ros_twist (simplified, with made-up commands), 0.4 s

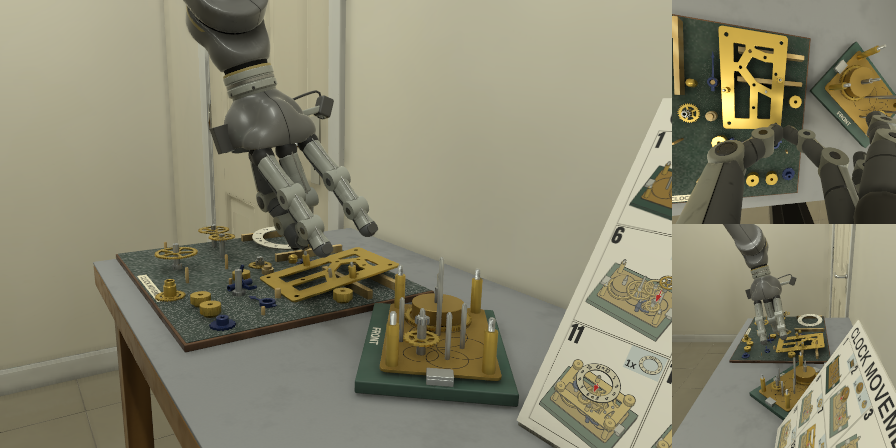R 542 191 99, 25 -14 -96, 7 -98 16, 0, tips 0 -13 176, 30 111 168, 0 7 178, -30 111 168. Base. Camera 267 -438 267, 45 86 -22, 89 -46 1

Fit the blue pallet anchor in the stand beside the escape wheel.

twist: {linear: {x: 0.011, y: -0.009, z: -0.025}, angular: {x: 0.00, y: -0.38, z: 0.20}}
gripper: {position: 0.000}
thumb: {thumb_x: 0.000, thumb_y: 0.000, thumb_z: 0.000}
index: {index_x: 0.000, index_y: 0.000, index_z: 0.000}
middle: {middle_x: 0.000, middle_y: 0.000, middle_z: 0.000}
ring: {ring_x: 0.000, ring_y: 0.000, ring_z: 0.000}
cmd_vel: {linear: {x: 0.000, y: 0.000}, angular: {z: 0.000}}
